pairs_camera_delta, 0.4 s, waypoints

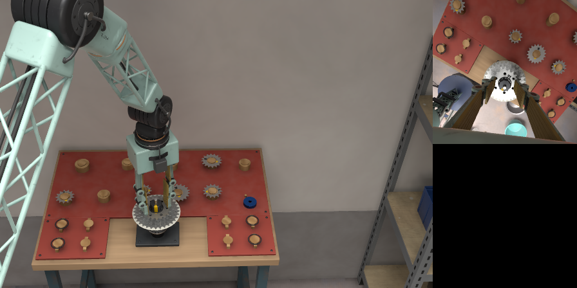R -174 167 1645, -3 76 65, 89 -27 36, 57. Base. Camera 1343, 3 -76 -65

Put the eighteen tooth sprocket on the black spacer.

position x=+4 y=-30 z=-16 grip=+37 | base forward=+0 left=+0 turn_left=+0.0
